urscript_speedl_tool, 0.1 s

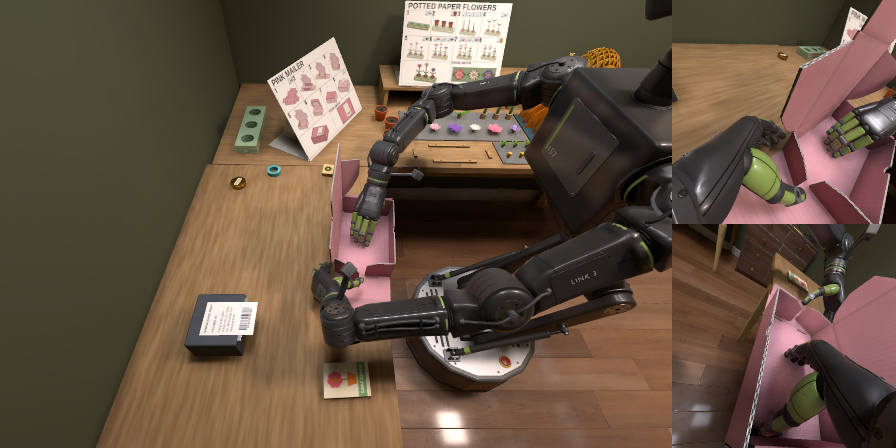R 122 737 591, -1 100 -2, -35 -2 -94, 96, tips 15 -11 123, 21 106 124, 3 107 126, -12 107 122, -28 103 103. L 34 705 413, 51 60 62, 84 -18 -52, 80, tips 16 1 124, 21 -94 125, 4 -94 125, -13 -95 122, -28 -96 107. Base. Camera 1533, 2 77 63, 100 -2 0

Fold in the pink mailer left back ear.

speedl(in_tool([0.000, 0.000, 0.000, 0.00, 0.00, 0.00]), a=5) # right
rq_move(1) # right
set_thumb([0.000, 0.000, 0.000]) # right
set_index([0.000, 0.000, 0.000]) # right
set_middle([0.000, 0.000, 0.000]) # right
set_ring([0.000, 0.000, 0.000]) # right
set_little([0.000, 0.000, 0.000]) # right
speedl(in_tool([0.007, 0.030, 0.021, -0.06, 0.07, 0.00]), a=5) # left
rq_move(43) # left
set_thumb([0.000, 0.000, 0.000]) # left
set_index([0.000, 0.000, 0.000]) # left
set_middle([0.000, 0.000, 0.000]) # left
set_ring([0.000, 0.000, 0.000]) # left
set_little([0.000, 0.000, 0.000]) # left
set_base([0.000, 0.000, 0.00])
